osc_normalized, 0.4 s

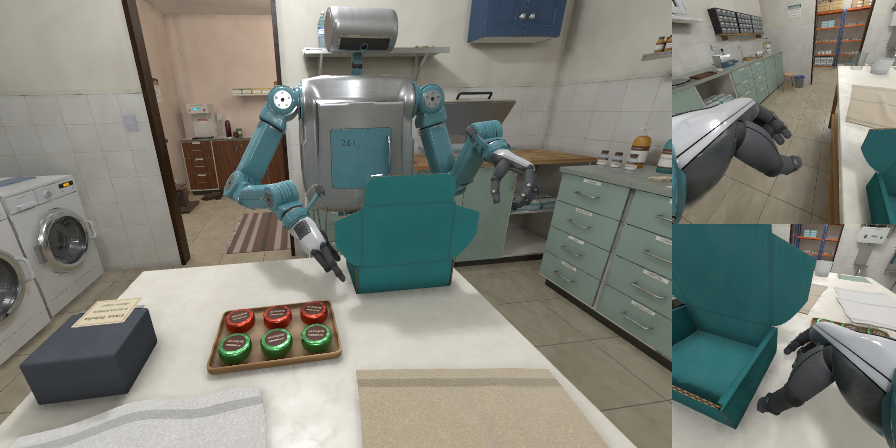R 488 -130 39, 2 59 -81, 100 -3 0, 55, tips 15 -1 124, 15 94 125, 6 44 74. L 479 280 175, 44 -43 -79, -77 -64 -8, 32, tips 15 -23 125, 21 -70 125, 4 -70 125. Base. Camera 1116 -210 384, -93 11 -35, 13 99 -2

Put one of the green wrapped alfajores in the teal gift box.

[0.045, -0.219, 0.152, 0.034, -0.009, -0.428, -0.15, 0.000, 0.000, 0.000, 0.000, 0.000, 0.000, 0.000, 0.000, 0.000, 0.000, 0.000, 0.000, 0.000, 0.000, 0.000, 0.34, 0.000, 0.000, 0.000, 0.000, 0.000, 0.000, 0.000, 0.000, 0.000, 0.000, 0.000, 0.000]
